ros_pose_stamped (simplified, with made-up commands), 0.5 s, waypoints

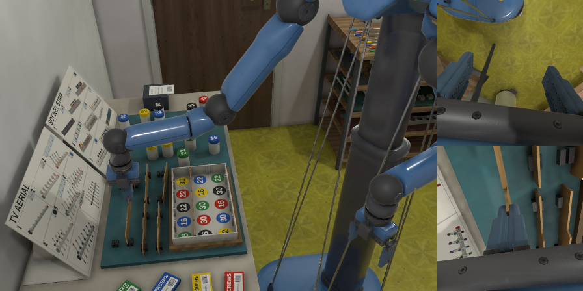R 596 -389 97, 1 0 -100, -87 50 0, 2. L 170 211 117, 0 0 -100, 5 100 0, 94. Base. Camera 885 564 1042, -44 -65 -62, -81 58 -3
right_pose: {position: {x: 0.5956, y: -0.3887, z: 0.0971}, orientation: {x: -0.501, y: 0.866, z: 0.001, w: 0.003}}
right_gripper: {position: 0.0022}
left_pose: {position: {x: 0.1700, y: 0.2109, z: 0.1169}, orientation: {x: -0.027, y: -1.000, z: 0.000, w: 0.002}}
left_gripper: {position: 0.0940}
base: {forward: 0.0000, left: 0.0000, turn_left: 0.000}

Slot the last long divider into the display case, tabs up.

right_pose: {position: {x: 0.5465, y: -0.3599, z: 0.1327}, orientation: {x: -0.501, y: 0.865, z: 0.002, w: 0.005}}
right_gripper: {position: 0.0002}
left_pose: {position: {x: 0.1697, y: 0.2111, z: 0.1169}, orientation: {x: -0.027, y: -1.000, z: 0.000, w: 0.002}}
base: {forward: -0.0002, left: 0.0000, turn_left: 0.000}
